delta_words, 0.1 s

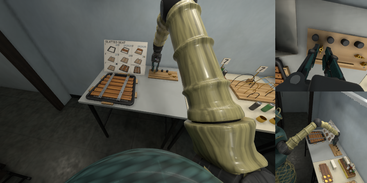R 168 534 846, 0 100 0, 95 0 -31, 22. Base. Head -18 45. Camera 593, 0 71 71, 100 0 0

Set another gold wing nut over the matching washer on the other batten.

R down 6 B500500500 E501500
